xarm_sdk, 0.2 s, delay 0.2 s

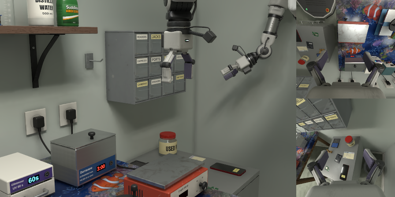R 587 -302 243, 72 43 -54, 27 -90 -35, 96. L 369 433 319, 0 0 -100, 0 100 0, 96. Camera -141 1217 447, 61 -77 -19, -79 -62 0
right.set_servo_cartesian([587.3, -302.1, 243.4, -147.1, -50.0, -9.5])
right.set_gripper_position(850)
left.set_servo_cartesian([368.5, 432.5, 319.2, -180.0, 0.0, 180.0])
left.set_gripper_position(850)

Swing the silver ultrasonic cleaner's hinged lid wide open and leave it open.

right.set_servo_cartesian([587.8, -302.1, 243.8, -147.1, -50.1, -9.4])
left.set_servo_cartesian([383.9, 441.8, 296.6, -182.8, 4.5, 182.1])
left.set_gripper_position(665)
